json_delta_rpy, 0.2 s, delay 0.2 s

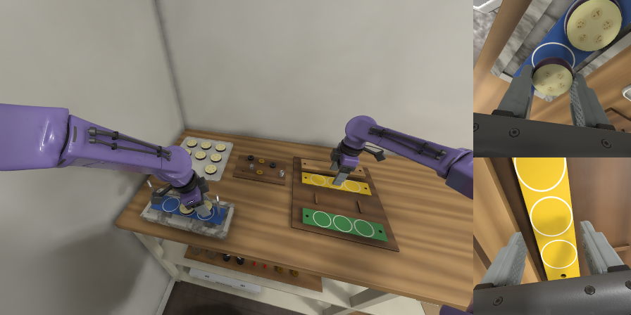R 575 -409 927, 0 0 -100, -95 30 0, 66. L 457 82 940, 5 -25 -97, 98 20 0, 46. Base. Head -3 43. Camera 133 -4 1448, 73 -4 -68, -5 -100 0

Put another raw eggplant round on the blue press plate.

{"left": {"position": {"x": -0.6, "y": -0.2, "z": -11.9}, "rotation": {"roll": -0.5, "pitch": 0.0, "yaw": 0.0}, "grip": 0.47}}
